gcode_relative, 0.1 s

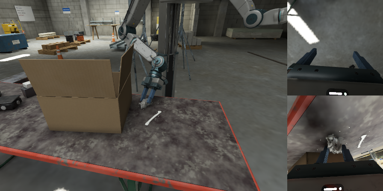R 276 -469 25, 27 -61 -74, 96 19 19, 39. L 724 240 259, 0 0 -100, 0 100 0, 110. Camera 841 -840 406, -75 47 -46, 54 84 -1

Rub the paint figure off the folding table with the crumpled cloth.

T1 G91 G1 X8.3 Y8.4 Z0.1 A0.0 B0.2 C-1.1 S32.7
T2 G91 G1 X0.0 Y-0.6 Z0.0
